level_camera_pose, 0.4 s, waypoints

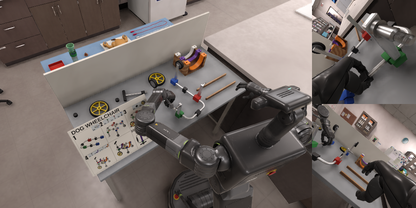R 596 997 836, -33 88 33, -62 -47 63, 56, tips 15 11 124, 23 82 125, 7 82 125, -10 40 66, -22 39 60. L 125 1126 837, -8 99 11, -76 1 -65, 21, tips 16 -27 124, 22 -64 126, 7 -63 125, -10 -43 56, -22 -42 51. Base. Camera 1179, 3 81 59, 100 -3 0
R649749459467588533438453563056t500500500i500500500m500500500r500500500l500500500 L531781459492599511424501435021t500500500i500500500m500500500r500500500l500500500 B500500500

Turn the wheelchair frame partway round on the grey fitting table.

R649749459467589532438454563028t501515499i500489500m499489499 L531782459492599511424501435025t500503500i500497500m500498500
